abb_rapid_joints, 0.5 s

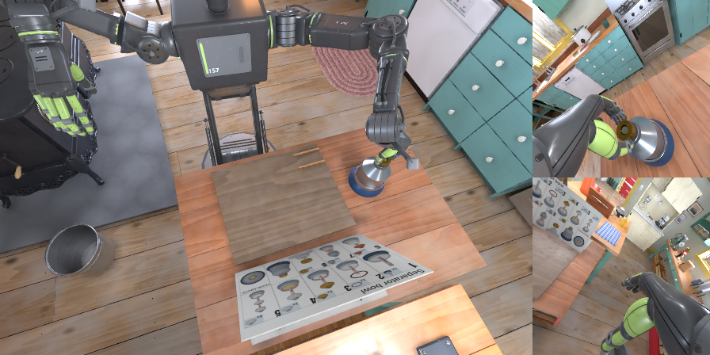R joints 8 121 30 111 -66 79 -146, 369 -325 382, 0 0 -100, 100 0 0, 96, tips 15 -12 123, 21 106 124, 4 106 125, -13 107 122, -28 104 102. L joints 114 47 -117 79 80 -110 129, 508 427 165, 0 0 -100, 27 -96 0, 35, tips 15 -21 125, 23 -71 125, 6 -71 125, -10 -41 65, -22 -39 59. Torso joints 399. Base. Camera 825 -18 827, -43 10 -90, 19 98 1
T_ROB_R: MoveAbsJ [7.8,120.6,30.4,111.1,-65.8,78.6,-145.9], vmax, fine, tool0;
T_ROB_R: g_MoveTo 96.0;
T_ROB_R: Set_thumb [14.9,-12.0,123.1];
T_ROB_R: Set_index [21.1,105.6,124.2];
T_ROB_R: Set_middle [3.9,106.3,125.3];
T_ROB_R: Set_ring [-12.5,106.7,121.6];
T_ROB_R: Set_little [-28.1,104.3,102.2];
T_ROB_L: MoveAbsJ [114.0,47.2,-116.9,79.1,80.0,-109.7,129.5], vmax, fine, tool0;
T_ROB_L: g_MoveTo 34.8;
T_ROB_L: Set_thumb [15.3,-21.3,124.9];
T_ROB_L: Set_index [23.3,-71.4,125.2];
T_ROB_L: Set_middle [6.1,-70.7,125.0];
T_ROB_L: Set_ring [-9.6,-40.6,65.5];
T_ROB_L: Set_little [-21.7,-38.9,59.2];
Set_torso [399.2];
Set_base [0.0,0.0,0.0];

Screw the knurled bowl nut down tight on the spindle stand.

T_ROB_R: MoveAbsJ [7.8,120.7,30.5,111.0,-65.7,78.7,-145.9], vmax, fine, tool0;
T_ROB_L: MoveAbsJ [119.8,61.8,-117.6,99.2,67.0,-90.1,95.7], vmax, fine, tool0;
T_ROB_L: g_MoveTo 14.8;
T_ROB_L: Set_thumb [17.9,-54.0,113.8];
T_ROB_L: Set_index [21.9,-56.2,121.3];
T_ROB_L: Set_middle [6.1,-56.8,119.9];
T_ROB_L: Set_ring [-9.6,-40.6,62.5];
T_ROB_L: Set_little [-20.7,-39.9,57.1];
Set_base [0.0,0.1,0.0];
